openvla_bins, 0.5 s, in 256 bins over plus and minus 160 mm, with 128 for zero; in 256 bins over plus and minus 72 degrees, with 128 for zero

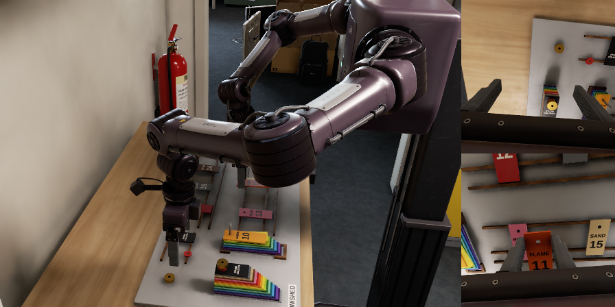R 35 82 1426, 3 90 44, 12 -44 89, 39. L -112 198 1042, -3 86 50, 12 -50 86, 110. Base. Camera 1632, 3 -86 -50

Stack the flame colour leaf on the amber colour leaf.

112 163 44 126 129 126 77 128 128 128 128 128 128 255 128 128 128
